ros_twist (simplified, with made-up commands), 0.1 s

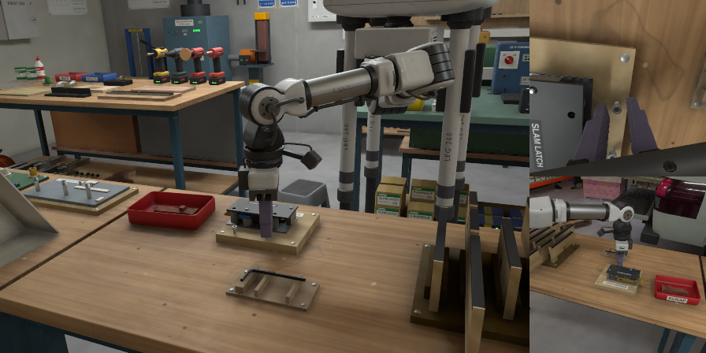R 849 -43 42, 0 0 -100, 89 45 1, 20. Base. Camera 1494 338 404, -81 -48 -33, -50 87 -4

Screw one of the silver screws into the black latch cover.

twist: {linear: {x: 0.000, y: 0.000, z: 0.000}, angular: {x: 0.00, y: 0.00, z: 0.00}}
gripper: {position: 0.000}
cmd_vel: {linear: {x: 0.000, y: 0.000}, angular: {z: 0.00}}
